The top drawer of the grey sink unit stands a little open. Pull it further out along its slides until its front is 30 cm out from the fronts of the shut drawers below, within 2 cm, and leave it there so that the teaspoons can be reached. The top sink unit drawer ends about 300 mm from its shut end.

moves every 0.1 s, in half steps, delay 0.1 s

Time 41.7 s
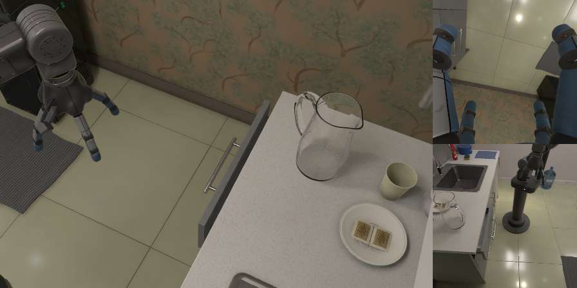C555 R432686391500600500443500582150t500414647i586500647m500586647r414500647e361644338

hold
R507506505499496497500t500506500i494500500m500494500r506500500
R518514512497488493500t500512500i489500500m500489500r511500500
R535526524495478489500t500511500i489500500m500489500r511500500
R552538533490468486500t500509499i490500499m500490499r510500499
R562548540488460482500t500506500i489500500m500489500r511500500
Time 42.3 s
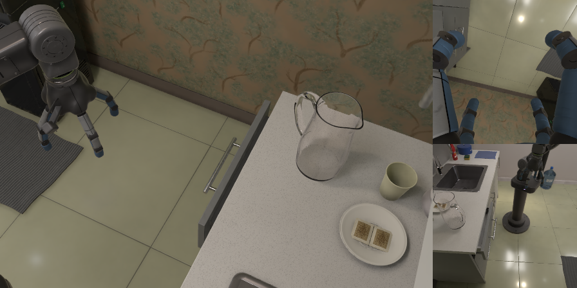C555 R435687393503600499439502579134t500425647i575500647m500575647r425500647e362646340

R569554545486458481500t500505500i489500500m500489500r511500500
R569554545486456481500t500505500i488500500m500488500r512500500
R570556546484458481500t500507500i489500500m500489500r511500500
R572556544482456483500t500508500i489500500m500489500r511500500e541540540
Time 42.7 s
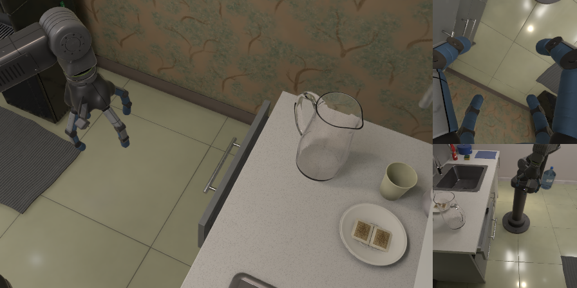C555 R445695399513599494424514564113t500433647i562500647m500562647r438500647e367651347

R573558543481458482500t500508500i488500500m500488500r512500500
R571558541481458485500t500509500i488500500m500488500r512500500
R572560540480458484500t500509500i495500500m500495500r505500500
R571560539479458485500t500509500i495500500m500495500r505500500
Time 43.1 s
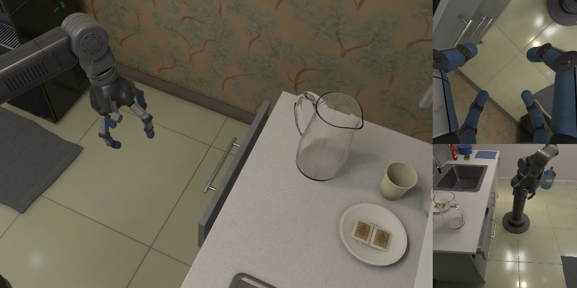C555 R457704406524596488413527542089t500443647i548500647m500548647r452500647e374658354

R572562537477458484500t500511500
R571562534476460486500t500504499i491500498m500491498r509500498
R571564531476460486500t500513497i478500494m500478494r522500494e545554526
R570564526473460486500t500502500i498500500m500498500r502500500e545552523
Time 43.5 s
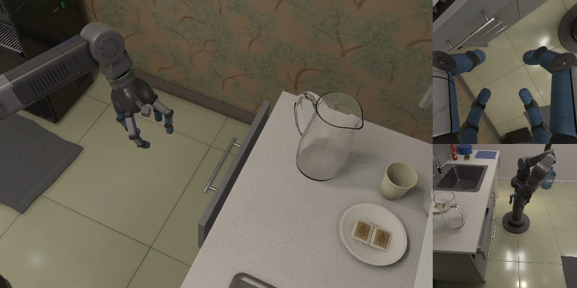C555 R469714412535592483409538517072t500454647i542500646m500542646r458500646e382668360

R569564523473460486500t500500501i507500502m500507502r493500502
R567564519472462488500
R565566518471462490500
R561564513471464490500
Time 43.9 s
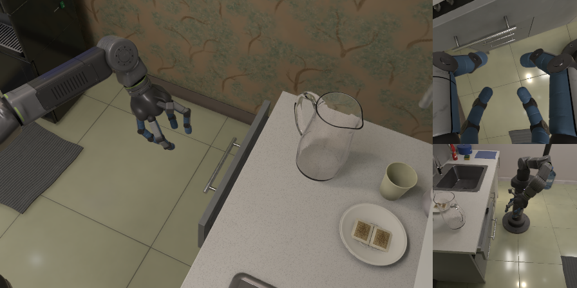C555 R480724416546586478411545491067t500457647i540500647m500540647r460500647e389676363

R556560510471468490500
R547550506474472492500i501500500m500501500r499500500
R538540502480478494500
R524528500486486495500
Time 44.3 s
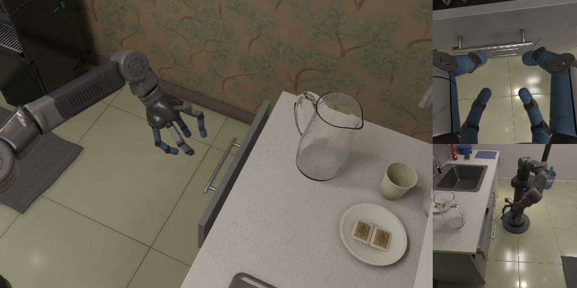C555 R490733417555579474417546467070t500457647i542500647m500542647r458500647e395686365

R513516499
hold
hold
hold
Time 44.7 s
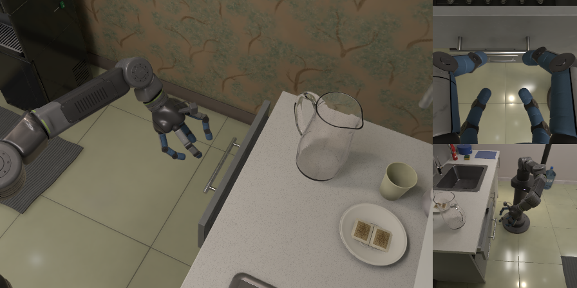C555 R493737417558577472421545460070t500457647i543500647m500543647r457500647e397689366

R501504498t500501500i499500500m500499500r501500500
R513518495t500505500i495500500m500495500r505500500
R525534488
R542554481t500505500i495500500m500495500r505500500e523518499
R550566476t500505500i495500500m500495500r505500500
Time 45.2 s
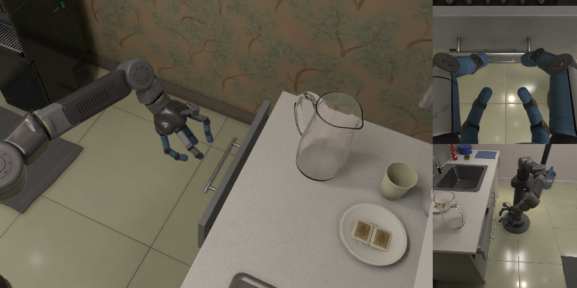C555 R495739417558577472421545460063t500461647i539500647m500539647r461500647e397690366

R557574474t500505500i495500500m500495500r505500500
R557576474t500505500i495500500m500495500r505500500
R552566477t500505500i495500500m500495500r505500500
R542556481t500505500i495500500m500495500r505500500
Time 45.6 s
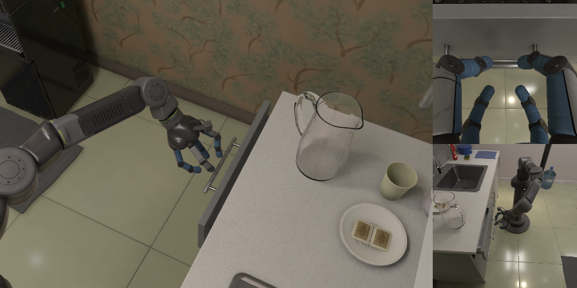C555 R503750413558577472420545460051t500467647i534500647m500534647r466500647e403695365

R531538487t500505500i495500500m500495500r505500500
R521526490t500505500i495500500m500495500r505500500e516506494
R511514495t500505500i495500500m500495500r505500500
Rt500505500i495500500m500495500r505500500
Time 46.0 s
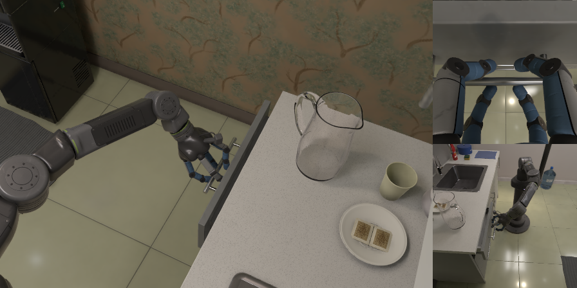C555 R509757410558577472421545460039t500473647i528500647m500528647r472500647e407699364

Rt500505500i495500500m500495500r505500500
Rt500505500i495500500m500495500r505500500
Rt500505500i495500500m500495500r506500500
Rt500505500i494500500m500494500r506500500
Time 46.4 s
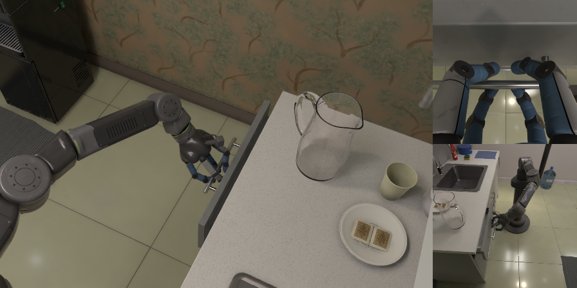C555 R510758409558577472421545460027t500480647i522500647m500522647r478500647e408699364

Rt500505500i494500500m500494500r506500500
Rt500505500i494500500m500494500r506500500
Rt500505500i494500500m500494500r506500500
Rt500505500i494500500m500494500r506500500
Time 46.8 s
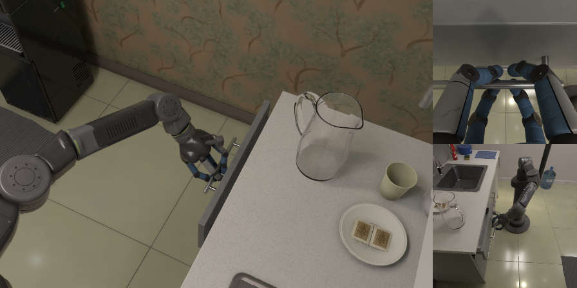C555 R509758409558577472421545460014t500486647i516500647m500516647r484500647e408699364

Rt500505500i494500499m500494499r506500499
Rt500500499i494500499m500494499r506500499
Rt500499499i494500499m500494499r506500499
Rt500501499i495500499m500496499r504500499
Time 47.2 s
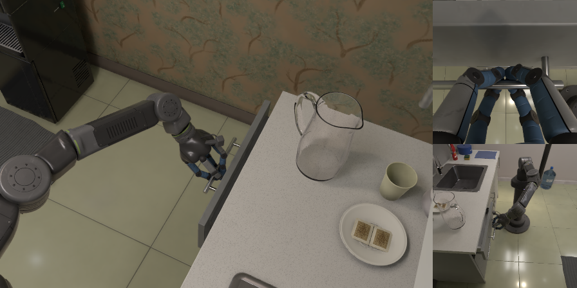C555 R510758409558577472421545460005t500490647i510500647m500510647r490500647e408699364

Rt500506498i494500496m500494496r506500496
Rt500502500i495501499m500495499r505501499
Rt500507496i487501493m500487493r513501493
Rt500514492i477501486m500477486r523501486
R493500503
R484500509t500515491i476501484m500476484r524501484
R467500516t500517489i473501481m500473481r527501481
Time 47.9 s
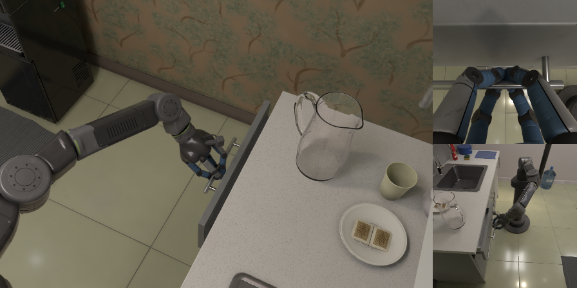C555 R510758409558577472421545460001t500490646i507499647m500507647r493499647e408699364

R449500525t500520487i470501477m500470477r531501477
R427498535t500522484i466501473m500467473r534501473
R409498544t500525482i464501469m500464469r536502469
R396498550t500527480i461501465m500462466r539502465
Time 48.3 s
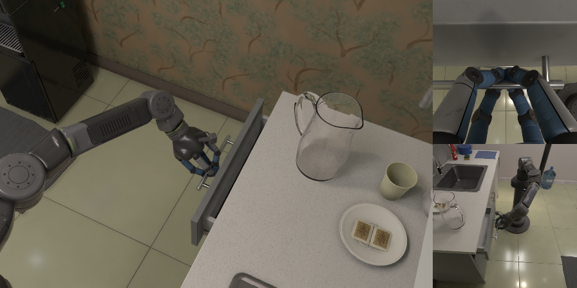C555 R504758412558577472421545460000t500491646i506499647m500506646r494498647e403699365

R389498552e436494512
R386498553e441494508
R386498553
R388498554
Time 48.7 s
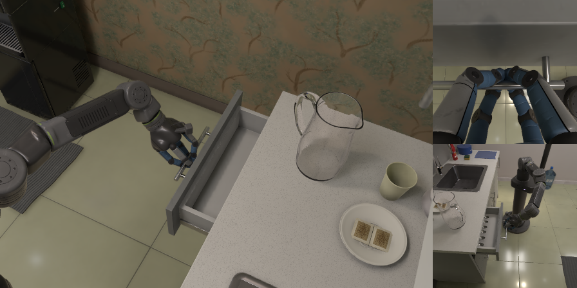C555 R488758420558577472421545460000t500491646i506499646m500506646r494498646e394698367

R386498553
R393498550e467502502
R403498545e477500501
R422498536e487498501
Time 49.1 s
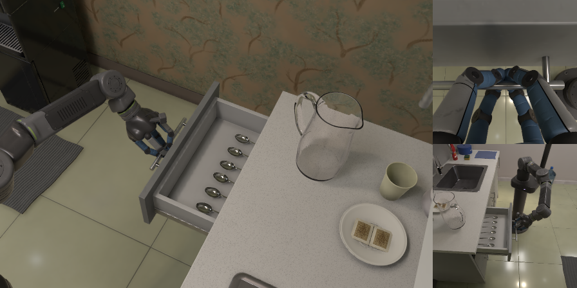C555 R471758428558577472421546460000t500491646i506499646m501506646r494498646e387699368

R443498526e493500500
R464498517
R479498510
hold
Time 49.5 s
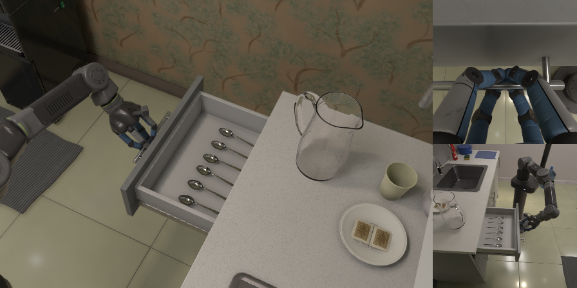C555 R461758433558577472421545460000t500492645i506499646m500506646r494499646e385699368

hold
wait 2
Rt500513492i480501486m500480486r519501486
R500500500t500498501i502501500m500502500r497501500
Rt500493501i508501500m500508500r492501500
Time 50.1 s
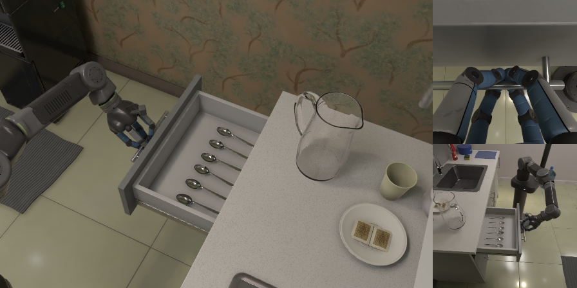C555 R460758433558577472420545460000t500491646i507499647m500507647r493499647e386699368

R499502502t500488501i512501500m500512500r488501500
R497502501t500484500i516500500m500515500r485501500
R496500502t500483500i518500500m500518500r482500500
R491492503t500482500i519500500m500519500r481500500
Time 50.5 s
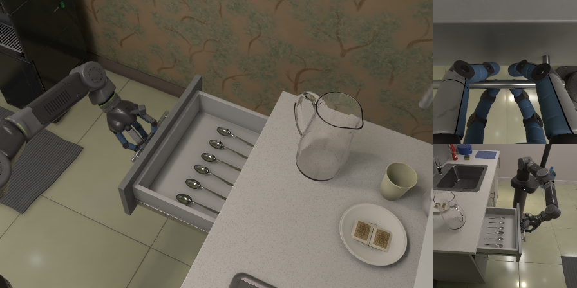C555 R459758433558577472421545460029t500476647i520500647m500520647r480500646e385700368

R485482507i515500500m500515500r485500500
R473462511t500495500
R460442512
R450418509
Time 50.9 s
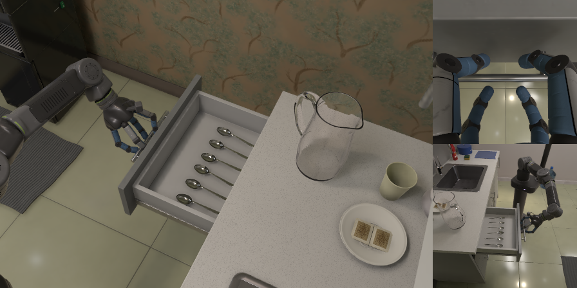C555 R457755435558577472421545460059t500462647i537500647m500537647r463500646e385699368

R444400503
R444388493
R447386485
R457398478
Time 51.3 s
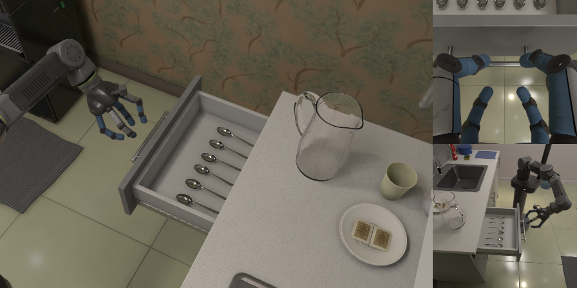C555 R448739435558577473421546460060t500462647i538500647m500538647r462500646e379692367

R470416477
R484446481
R492472490e483492496
hold
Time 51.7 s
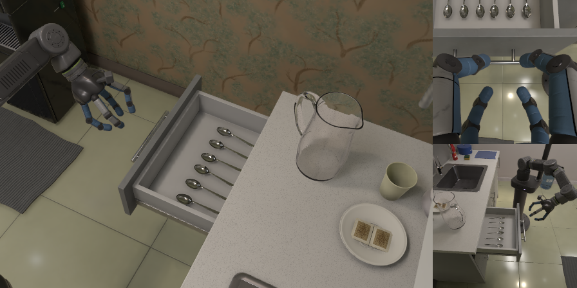C555 R443727432558577473421545460060t500462647i538500647m500538647r462500646e372684365

hold
hold
R500500500
hold
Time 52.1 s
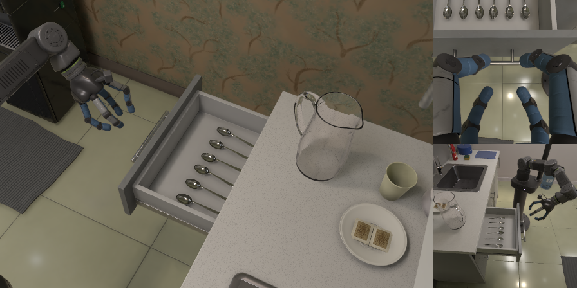C555 R443726432558577472421545460060t500462647i538500647m500538647r462500646e371684365

hold
hold
hold
hold
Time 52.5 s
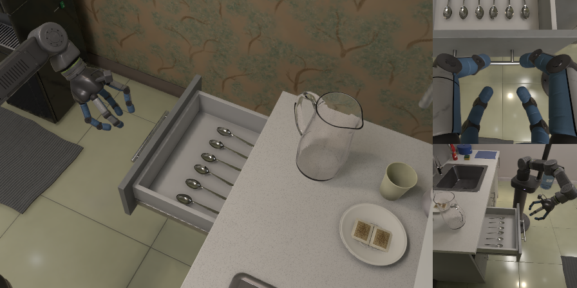C555 R443726432558577472421545460060t500462647i538500647m500538647r462500646e371684365

hold
hold
hold
hold
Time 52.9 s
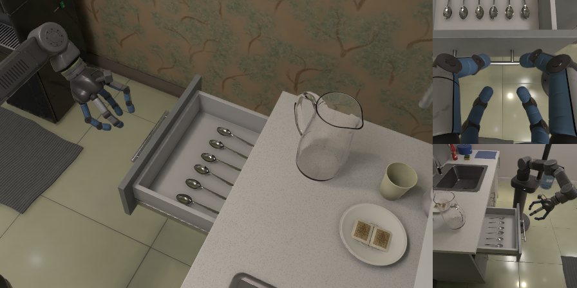C555 R443726432558577472421545460060t500462647i538500647m500538647r462500646e371684365

done
